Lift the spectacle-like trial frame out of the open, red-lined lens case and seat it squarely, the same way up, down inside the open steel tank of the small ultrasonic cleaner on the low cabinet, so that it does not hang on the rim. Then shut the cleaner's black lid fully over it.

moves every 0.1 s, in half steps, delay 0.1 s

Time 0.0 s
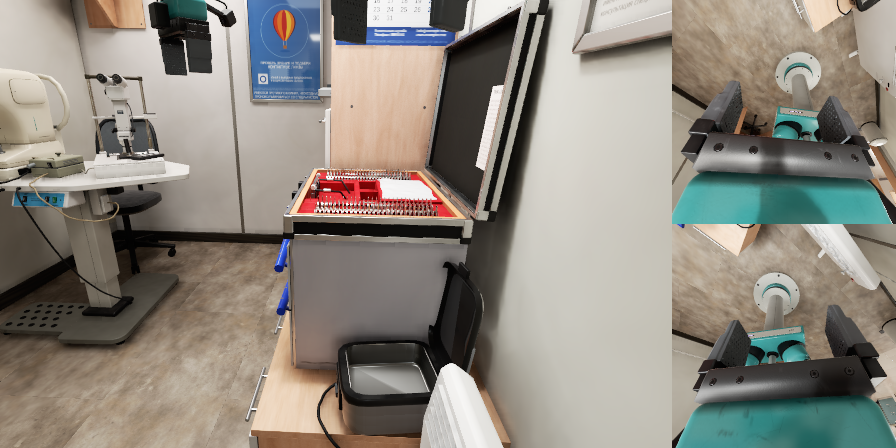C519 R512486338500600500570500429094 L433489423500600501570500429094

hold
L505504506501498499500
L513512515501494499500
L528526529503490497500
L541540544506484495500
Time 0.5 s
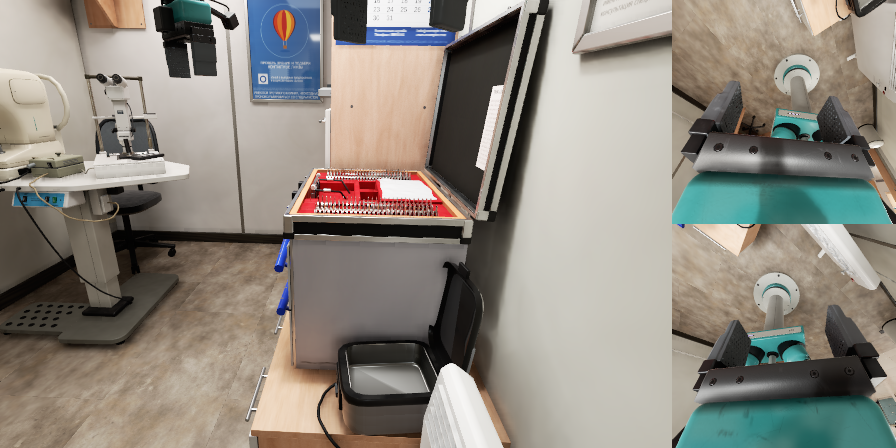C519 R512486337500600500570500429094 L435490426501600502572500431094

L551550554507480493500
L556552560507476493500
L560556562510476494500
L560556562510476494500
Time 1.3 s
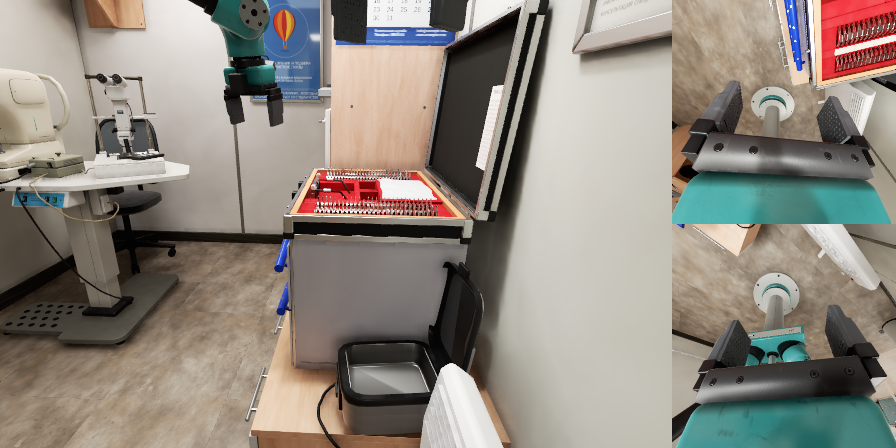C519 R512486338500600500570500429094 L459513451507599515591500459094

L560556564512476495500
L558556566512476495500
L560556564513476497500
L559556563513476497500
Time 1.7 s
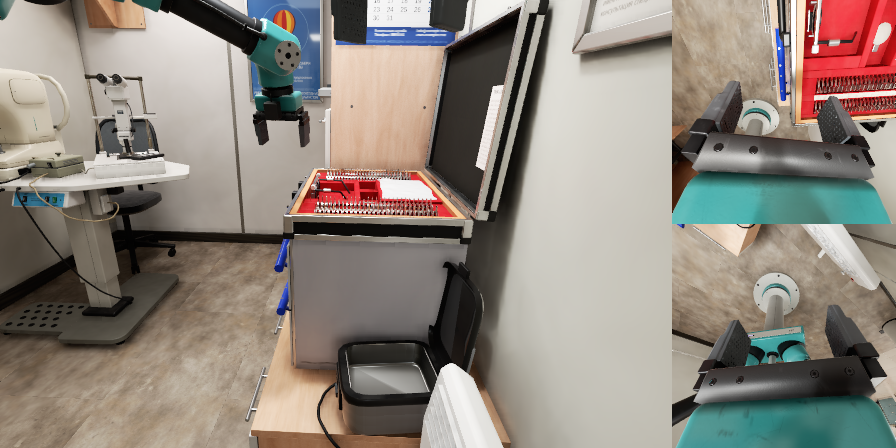C519 R512486337500600500570500429094 L471525465506597524597500476094

L557554561511478498500
L552550558511478498500
L544542547510482499500
L529528533507488499500
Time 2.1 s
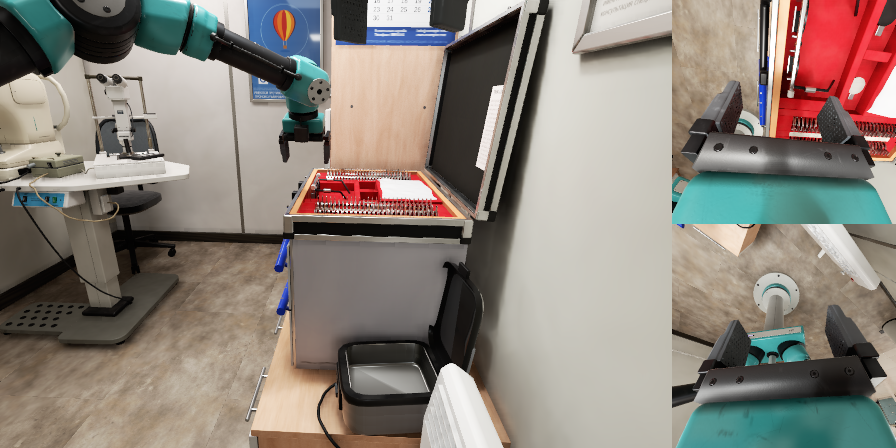C519 R512486337500600500570500429094 L483537477503595532600500492094

L516514518504494499500
L507506507
hold
hold
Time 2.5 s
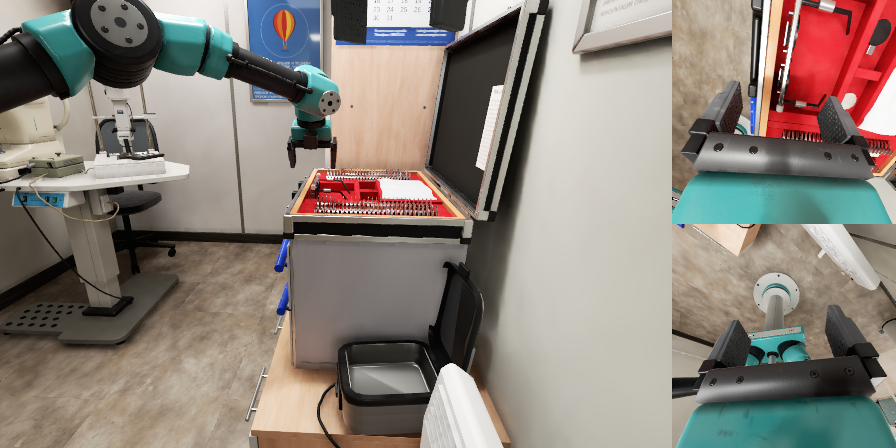C519 R512486338500600500570500429094 L486540481502594535600500496094

L500502500500500500460
L501510501500500500460
L504524504500500500460
L505536506501500501460
L504542507501500501460
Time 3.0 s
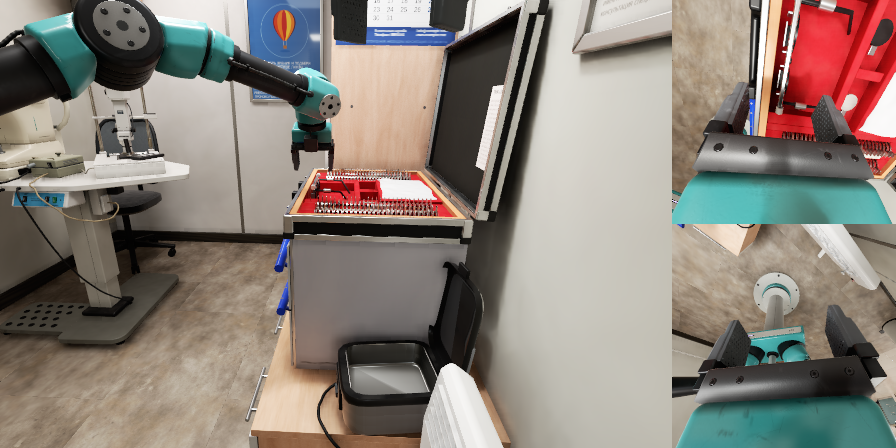C519 R512486337500600500570500429094 L486542481502594535600500496074

L501538507500500500461
L499532508
L501524507
L501522507
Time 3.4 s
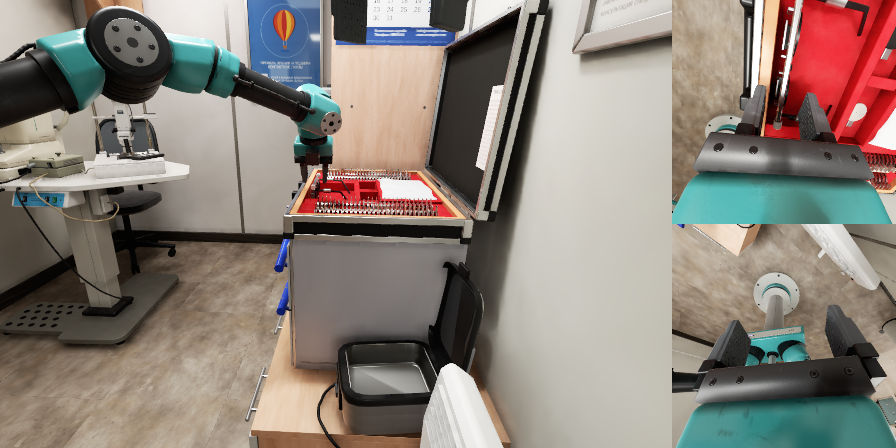C519 R512486337500600500570500429094 L486550483501594535600500496038

L501514504
hold
hold
L500498500501500499475
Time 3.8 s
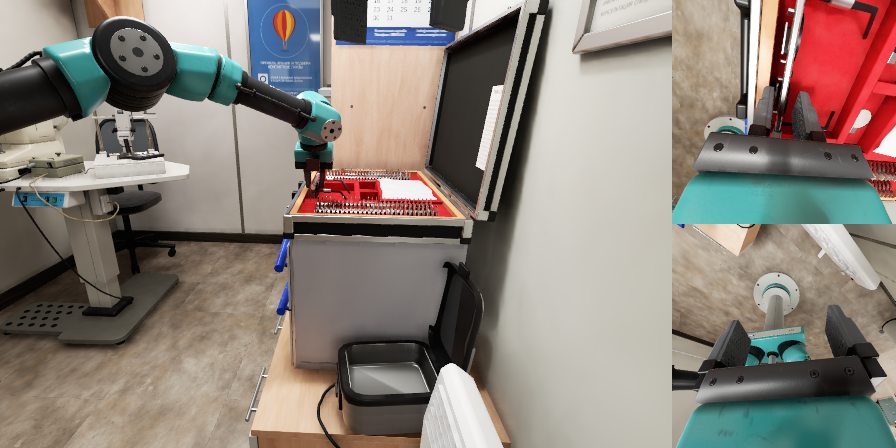C519 R512486337500600500570500429094 L487553484501594535600500496026

hold
hold
hold
hold
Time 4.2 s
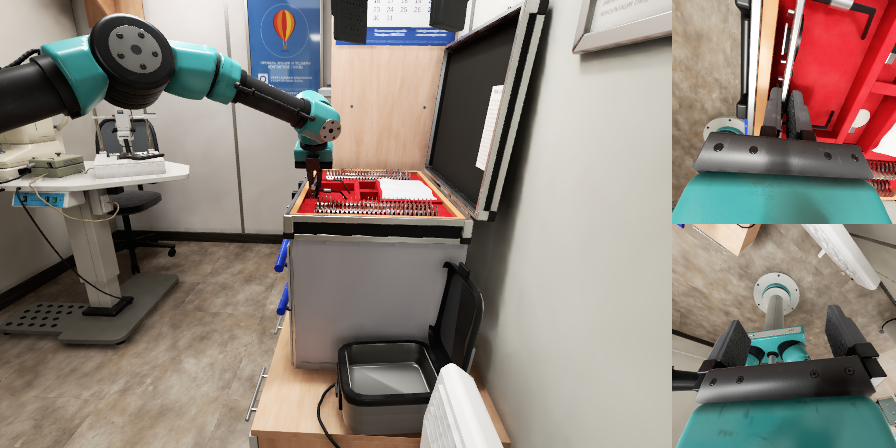C519 R512486337500600500570500429094 L487553484502593536600500496010

hold
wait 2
L500484500
L500464500
L500440497
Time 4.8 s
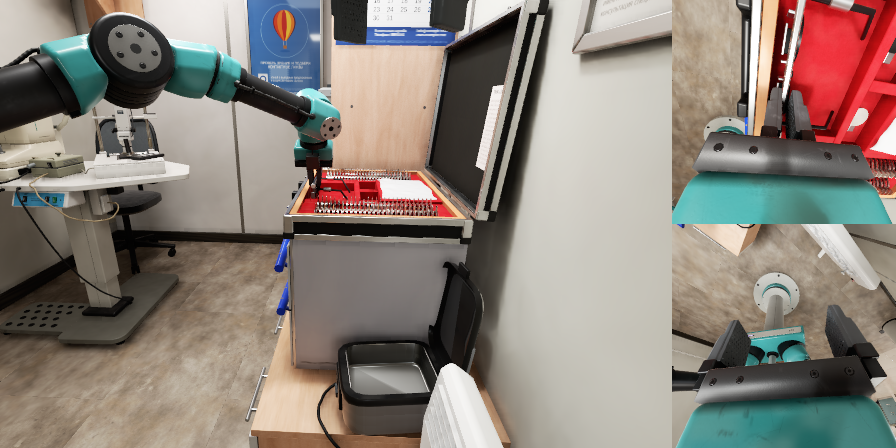C519 R512486337500600500570500429094 L487551484502593535600500496009

L500426494
L501418483500502500500
L503422470500508500500
L507442448500520500500
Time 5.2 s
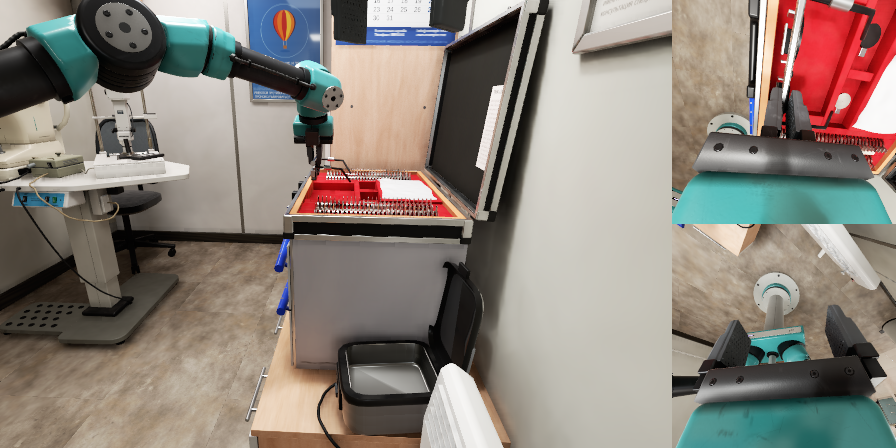C519 R512486337500600500570500429094 L487535481502594535600500495009

L508466428499532501500
L511482407499542501500
L512494396500548500500
L514498389499552499500
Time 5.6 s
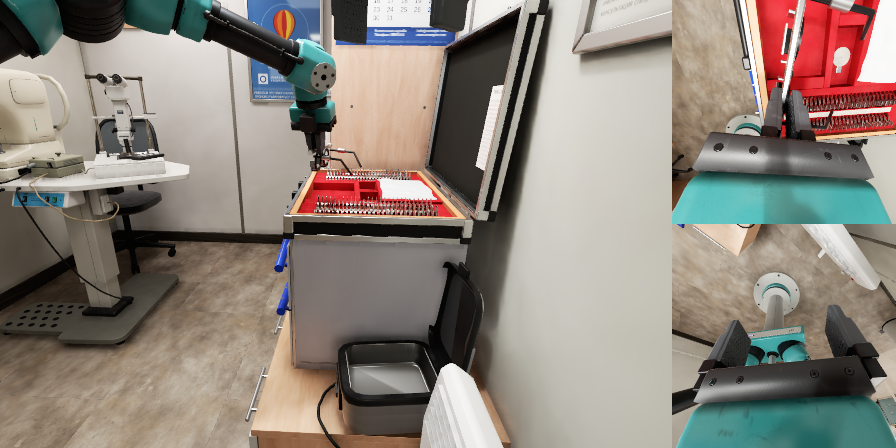C519 R512486338500600500570500429094 L489528464510594534595500469009

L514500389497552500500
L515500390497552500500
L515500390500554500500
L513500392500552500500
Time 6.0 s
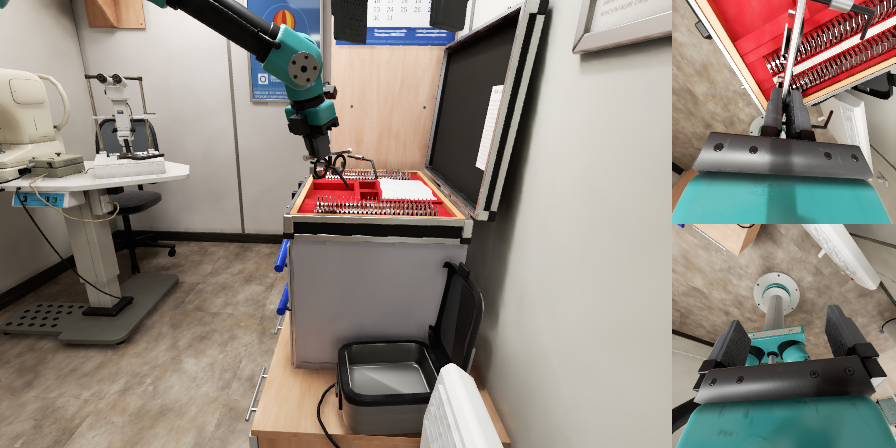C519 R512486337500600500570500429094 L492528441523594527576500435009

L514498389497552500500
L514498389497552500500
L515500390499552499500
L515510393500550500500
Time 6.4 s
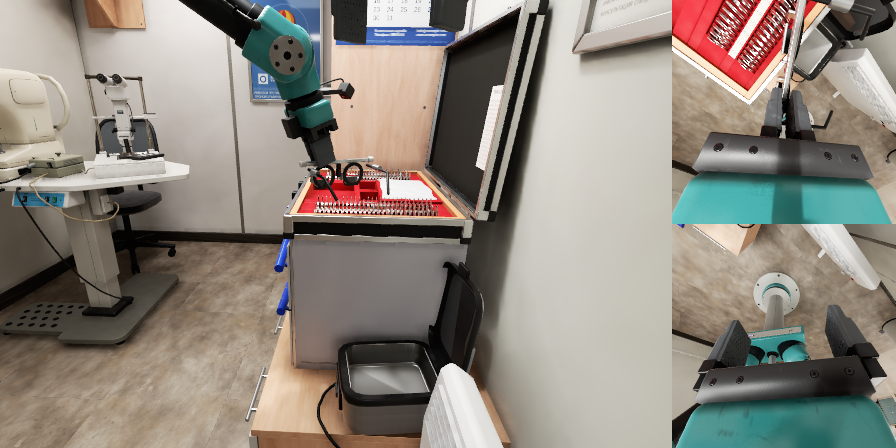C519 R512486337500600500570500429094 L495528417531594516545500411009

L516524400499548501500
L519550422499540501500
L519572446499530499500
L517590471499518499500
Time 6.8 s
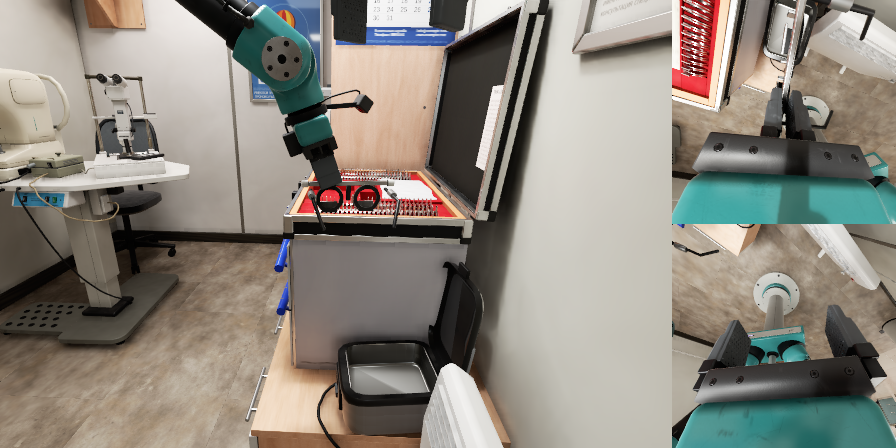C519 R512486337500600500570500429094 L499536397534594505514500401009

L516600491500510500500
L515606502
L517606507
L515606511
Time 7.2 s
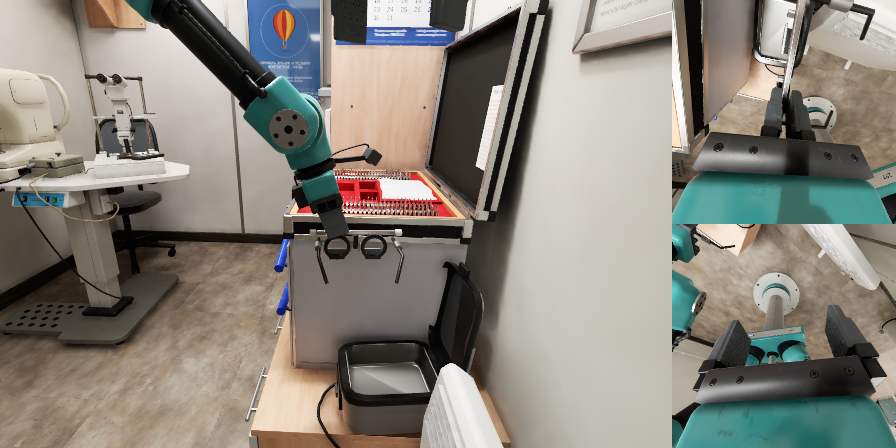C519 R512486337500600500570500429094 L503558395534594503507500400009

L515606511
L515606511
L515604511
L515600511
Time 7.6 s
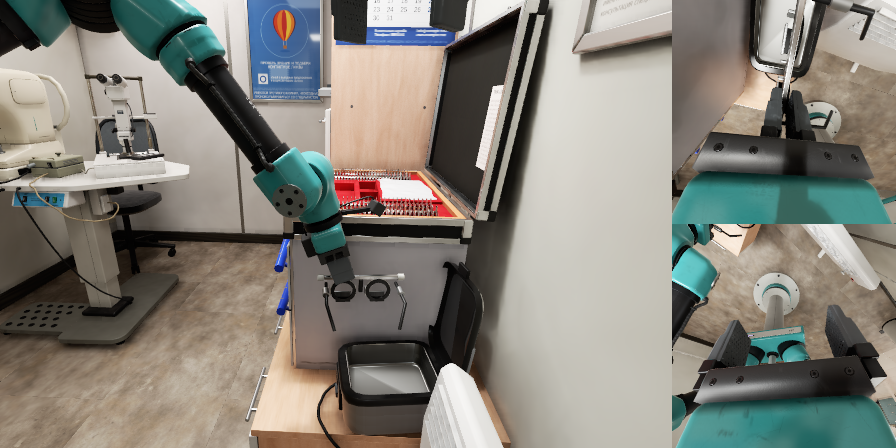C519 R513486338500600500570500429094 L506581398534594502507500400009

L514594509
L511572506
L508548506
L505522506
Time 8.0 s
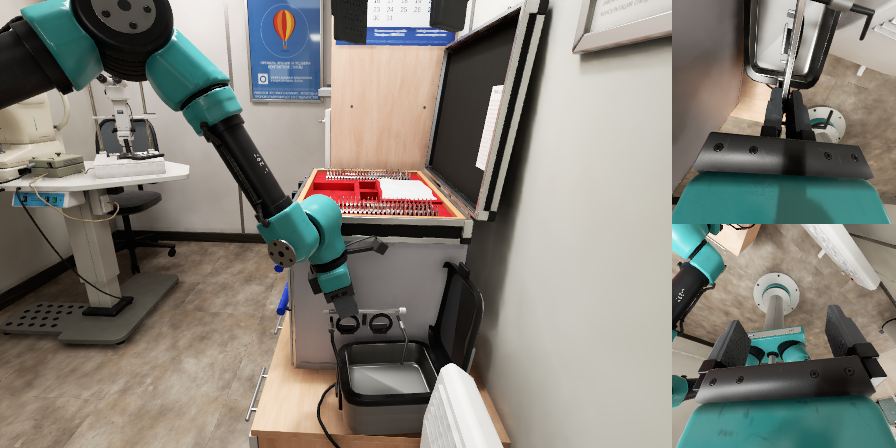C519 R512486337500600500570500429094 L508599399534594503507500400009

L503506503
hold
hold
L511506506
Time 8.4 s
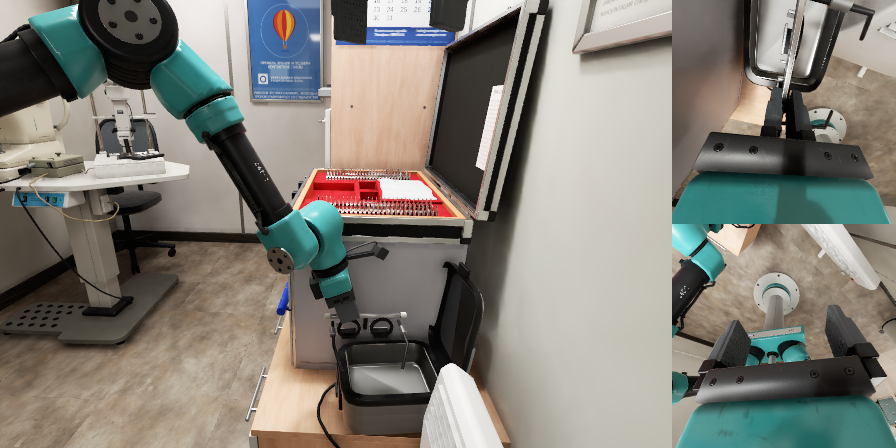C519 R512486337500600500570500429094 L509601399534594503508500400009

L523516514501500499500
L538528522504500499500
L549536531507500499500
L552544531506500500500
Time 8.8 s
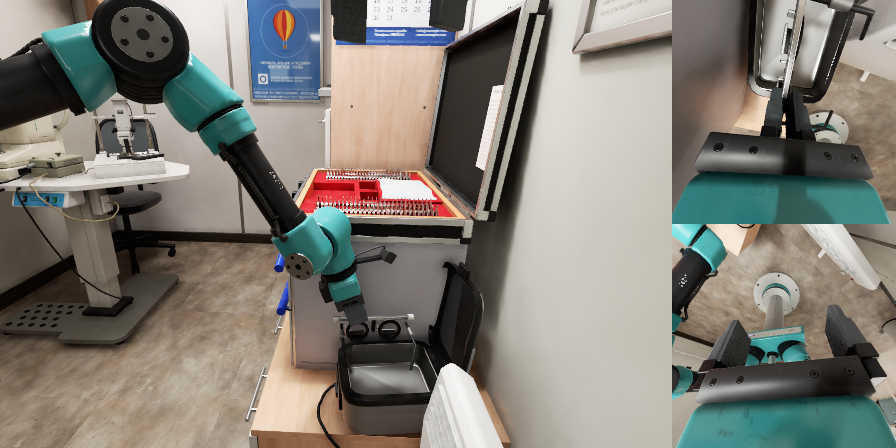C519 R512486337500600500570500429094 L514605403535594504508502400009

L544546528506498500500
L529550517
L514552509
L507552505499500499500
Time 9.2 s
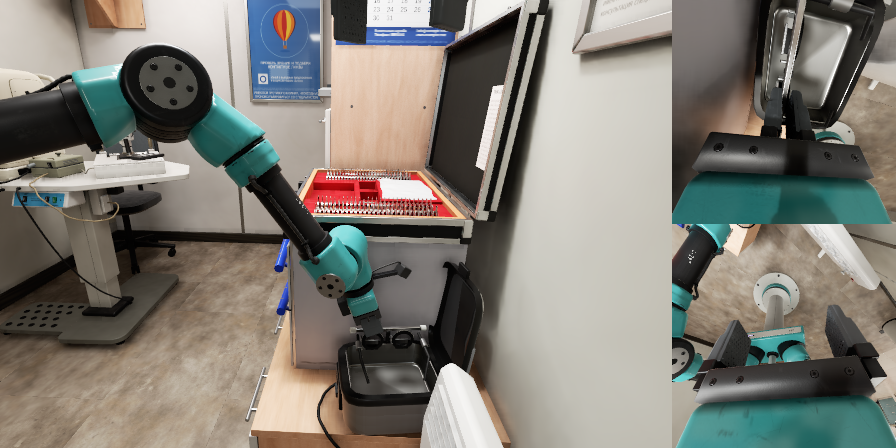C519 R512486337500600500570500429094 L522616408534594507508505400009

L503552500
L500550500
L500546500497500500500
L500536500
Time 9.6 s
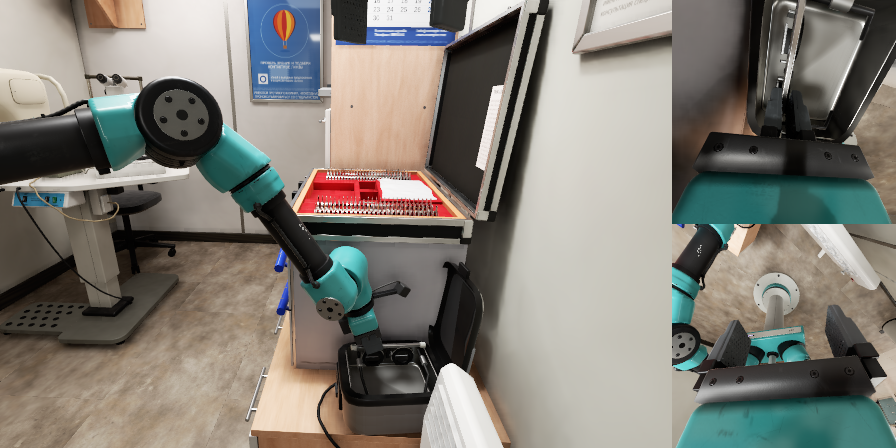C519 R512486337500600500570500429094 L522627408535594507508504400009

L501524499497500500500
L500516500
L501512499
L500510500
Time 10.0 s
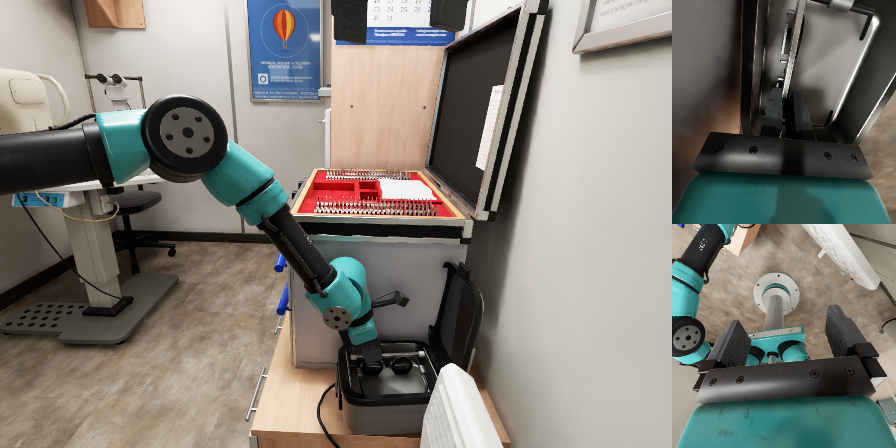C519 R512486337500600500570500429094 L523632408535594505508502400009

L500510500
L501506501500500500500
L501504501
hold
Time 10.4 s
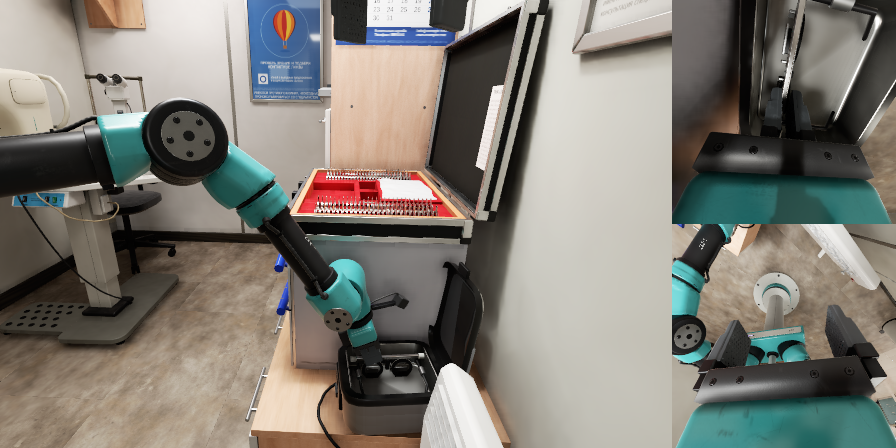C519 R512486337500600500570500429094 L522633408535594504508501400010

hold
L501502501500500500513
L501500501
L501486501503500500500
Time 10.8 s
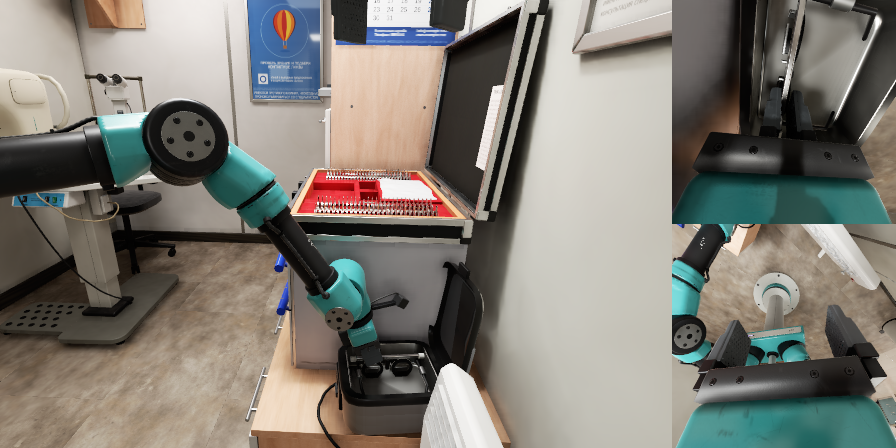C519 R512486337500600500570500429094 L523633408535594504508501400016

L500466500506500500500
L500446500506500500500
L500432497506498500500
L501424489503492500500
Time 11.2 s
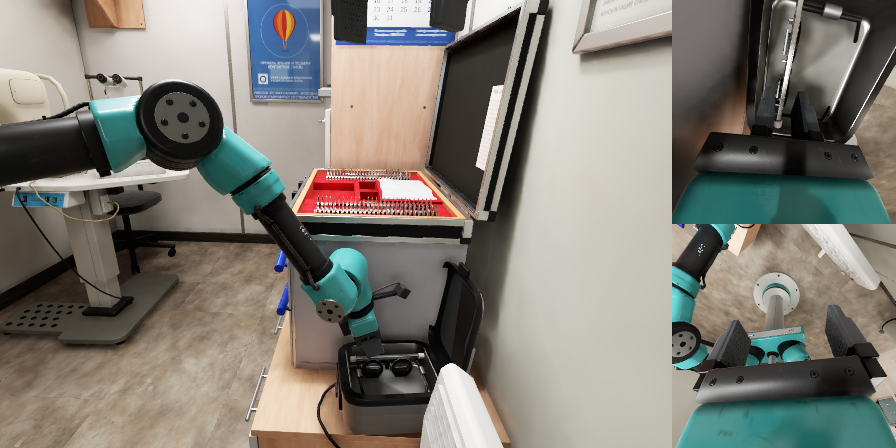C519 R512486337500600500570500429094 L523625408535594507509505400023

L501420480499484501500
L504416472492470499500
L507416469487460501540
L510426478484454503540
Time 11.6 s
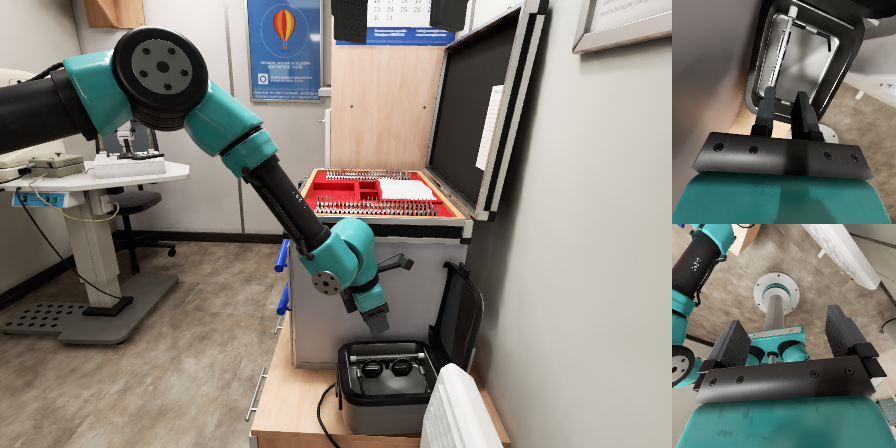C519 R512486337500600500570500429094 L523607403533594510525502403023

L516434488481450506540
L520440493481450506540
L522442494481450503538
L521442497481448503500
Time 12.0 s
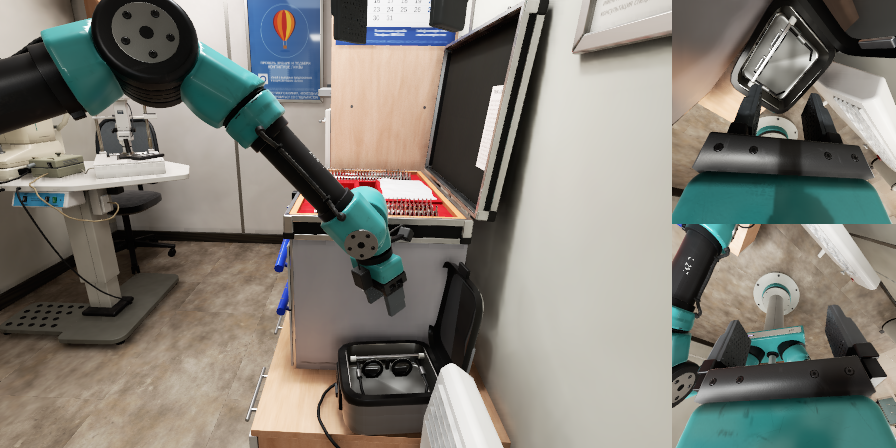C519 R512486337500600500570500429094 L527592400527596509558491419056

L521442497480450502500
L523440496480450499500
L523442499482450498500
L528444499483452493500
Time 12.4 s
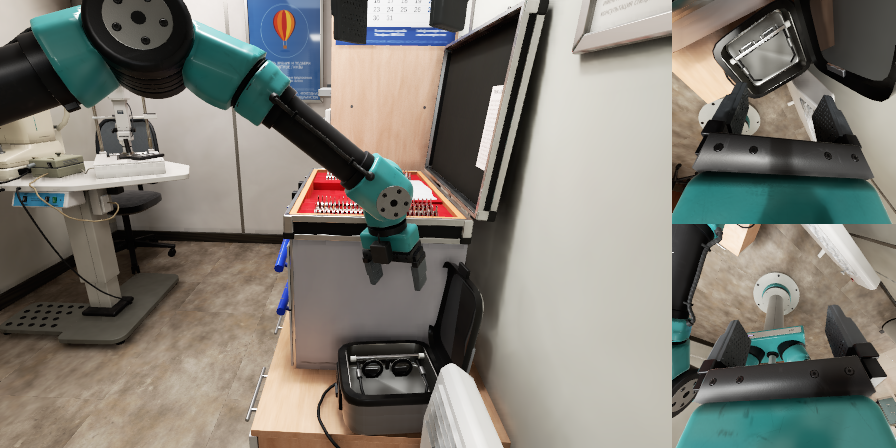C519 R512486337500600500570500429094 L532580400525597504584481449080

L537448499482452489500
L552466502483454483500
L569484503483458481500
L576500505487464479500
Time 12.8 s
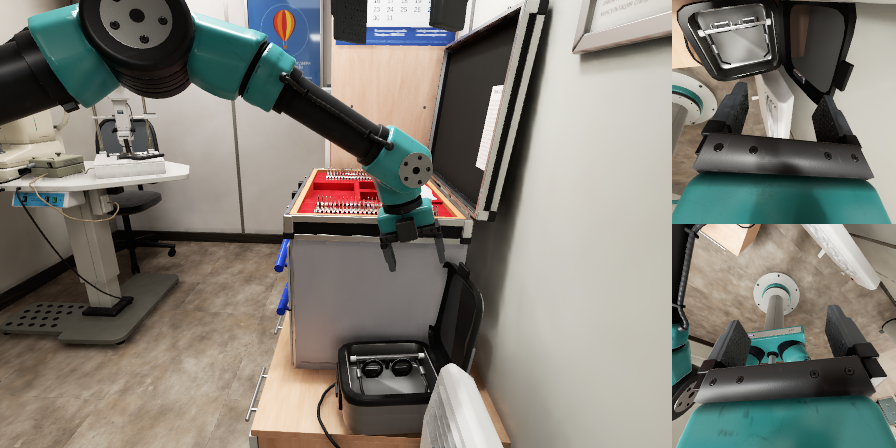C519 R512486337500600500570500429094 L541570400533594501593468485080

L573508504491472478500
L555510505495482483500
L534506505498488489500
L518502502499494493500
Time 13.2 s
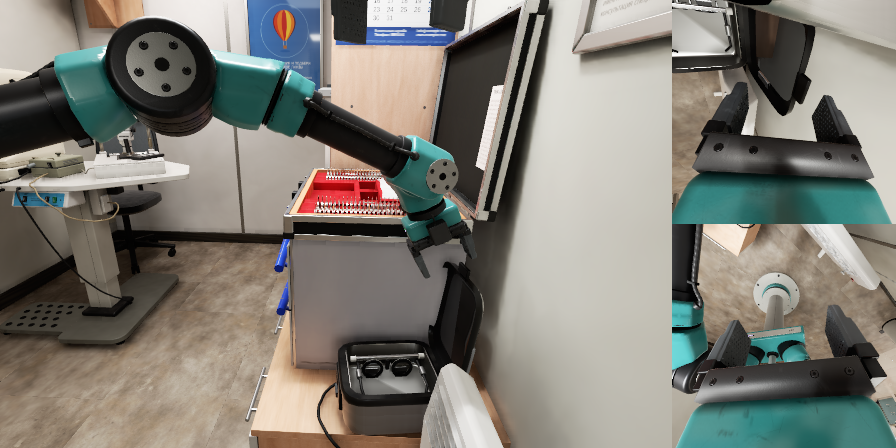C519 R512486337500600500570500429094 L554572401545589503589455504080

L511502501
hold
hold
L499498501500498500500
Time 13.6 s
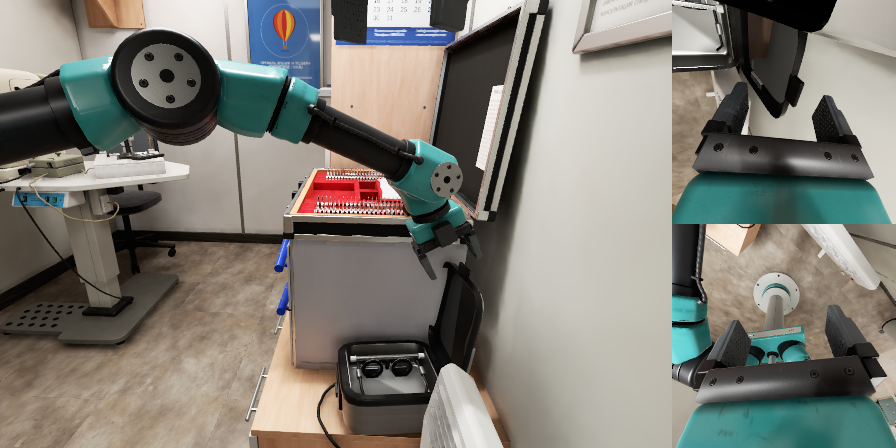C519 R512486337500600500570500429094 L557572401546589503588453506080

hold
L500500500
L503504500
L504514502
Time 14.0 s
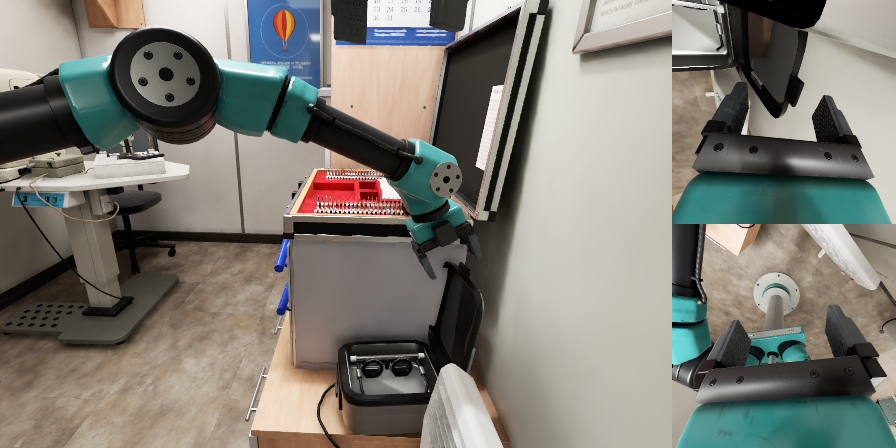C519 R512486337500600500570500429094 L556572401546589503588453507080

L504526504501500499500
L501536504
L496540501500500500500
L477526499498500507500
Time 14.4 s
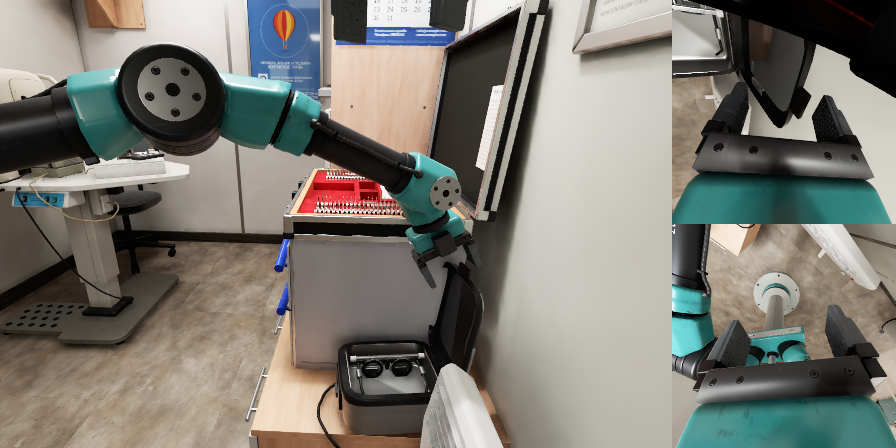C519 R512486337500600500570500429094 L557578402547588504588453506080

L460506498499500514500
L449494497499500517500
L442494495499500520500
L434494495498500525500
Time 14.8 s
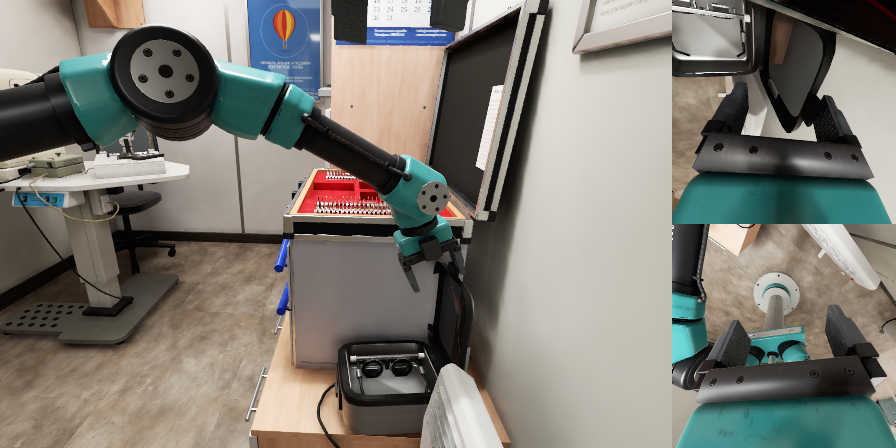C519 R512486337500600500570500429094 L548579401538592503592462507080

L427496493497502532500
L417502494496500541500
L408510493497500542500
L410520492498500531500
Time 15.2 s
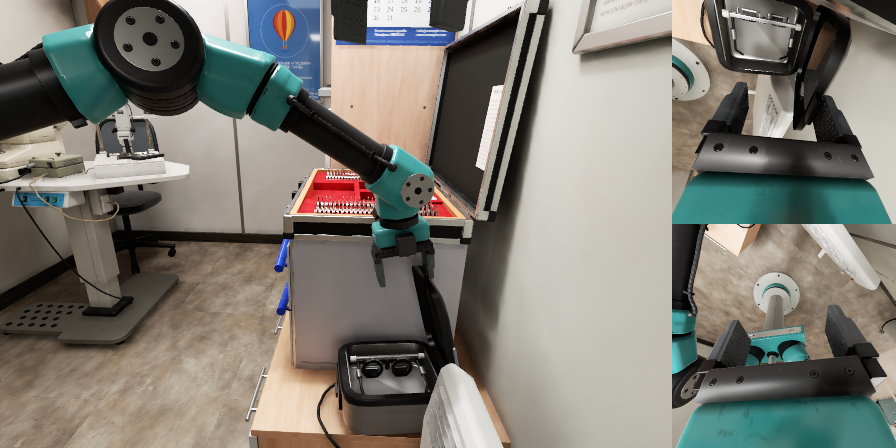C519 R513486337500600500570500429094 L532579400513599501599487507080

L413532492497500521500
L417542494
L425550494
L431556494
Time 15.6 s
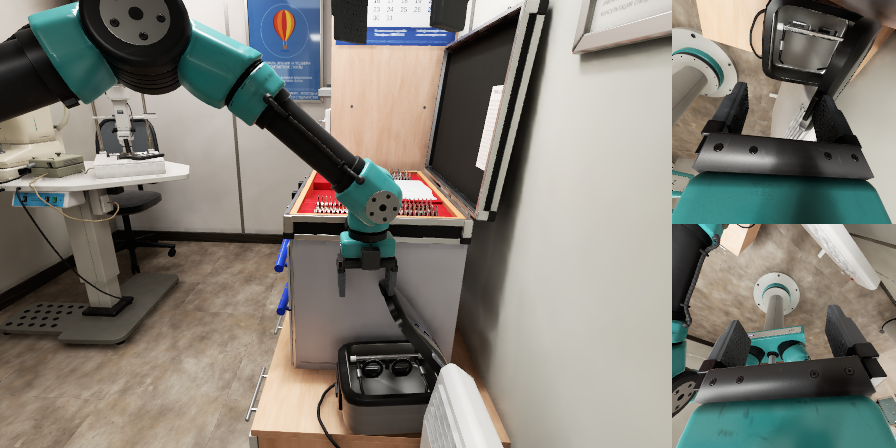C519 R512486337500600500570500429094 L513587398501600500600499507080

L435564493
L441568496
L448574495
L455578497
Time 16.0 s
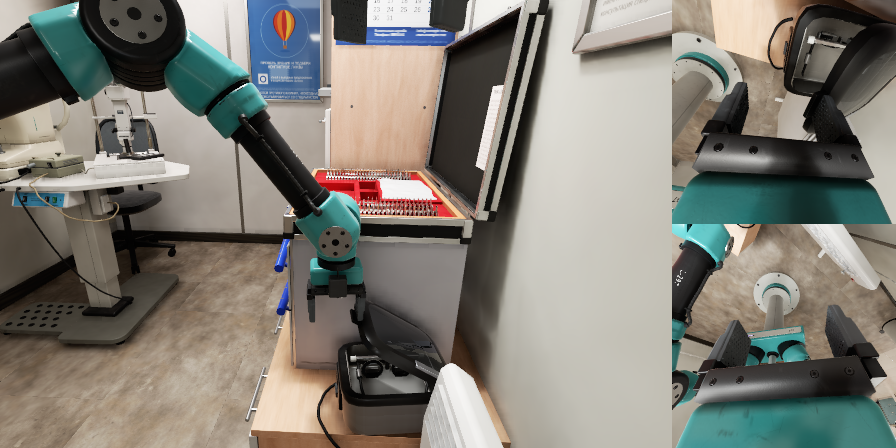C519 R512486337500600500570500429094 L500601397501600500600499507080

L462580496
L472572498501498501500
L479566497
L487552498500500500500
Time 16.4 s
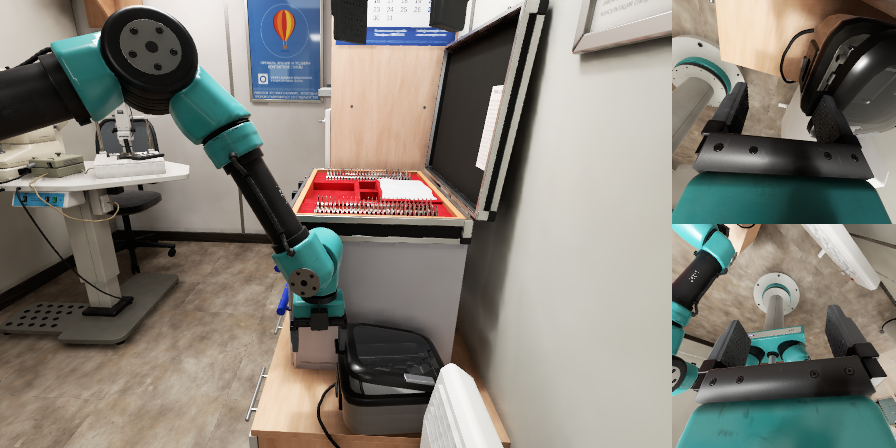C519 R512486337500600500570500429094 L493617397500600501600500508080

L492544499
L497528500
L500518500
L500510500
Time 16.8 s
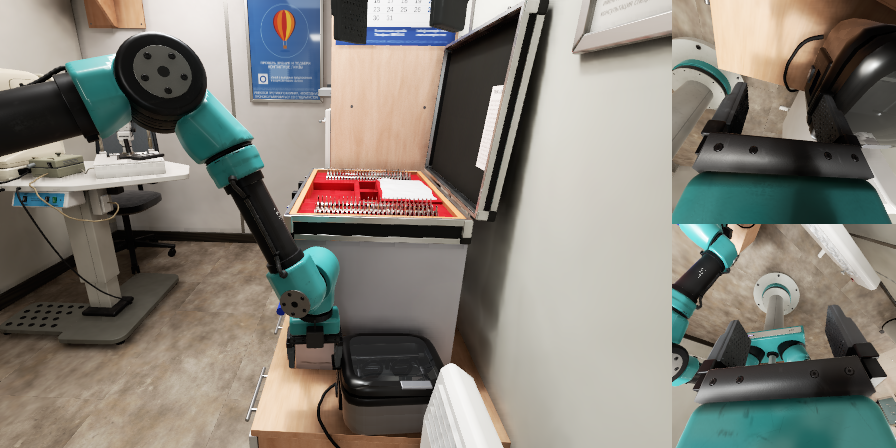C519 R512486337500600500570500429094 L491626396500600500600500507080

L500506500
L500504500
L500504500
L499506501
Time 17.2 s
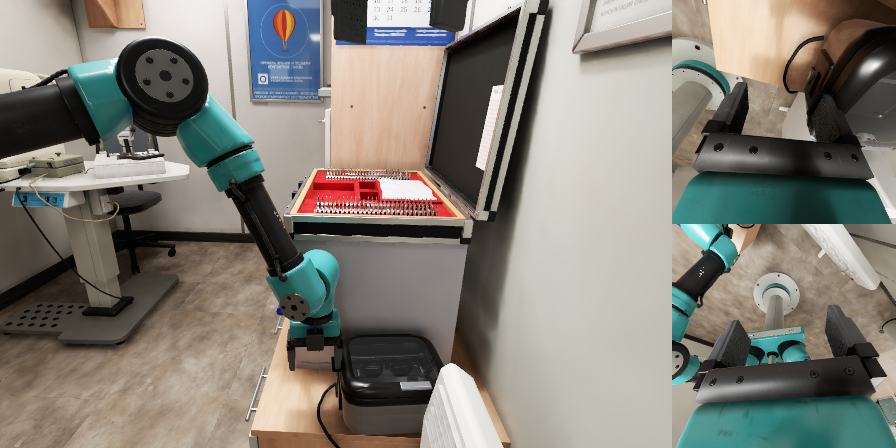C519 R512486337500600500570500429094 L491627396500600500600500508080

L500506500
hold
hold
hold
L493488501
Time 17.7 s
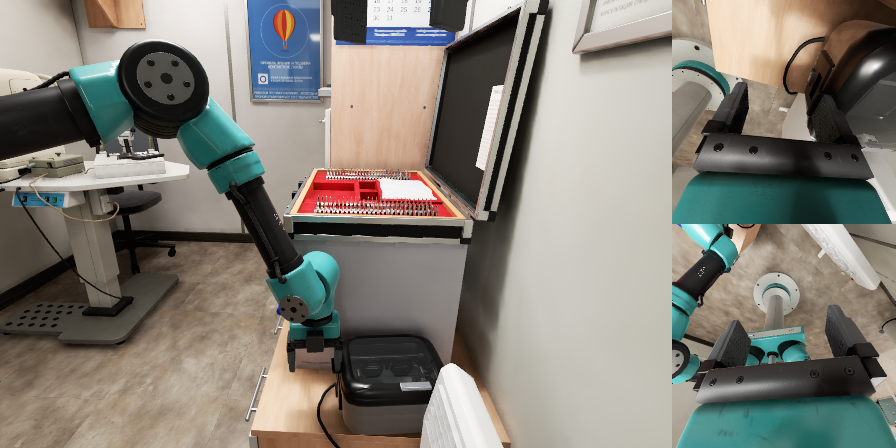C519 R512486337500600500570500429094 L491628396500600500600500508080

L486474499
L483452499
L483436499500500500514
L486420499
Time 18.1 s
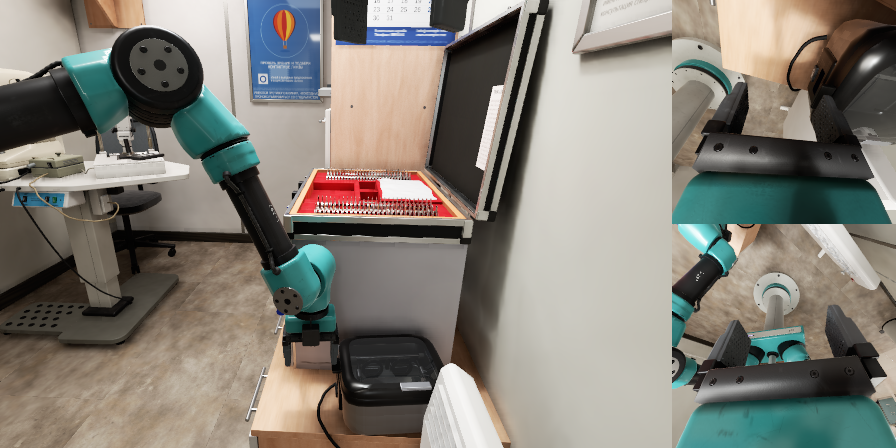C519 R513486337500600500570500429094 L489622396500600500600500507080

L493412498
L499412499
L499424499
L500444500
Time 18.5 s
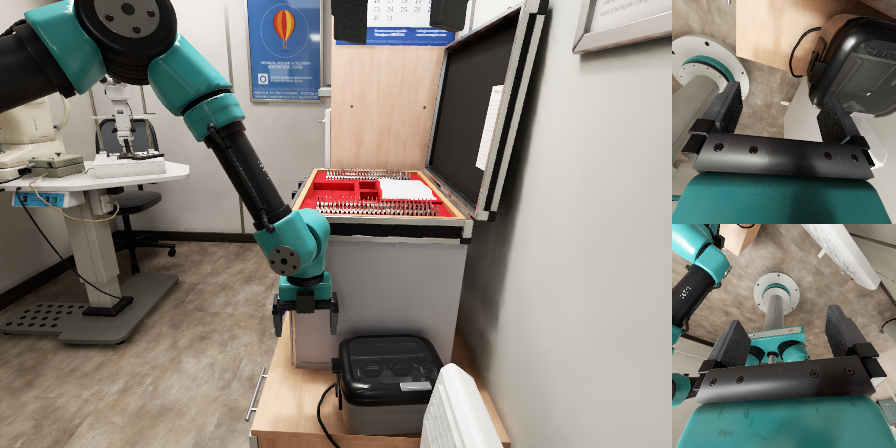C519 R512486337500600500570500429094 L487604396501600501600499508094

L500464500
L500482500
hold
hold
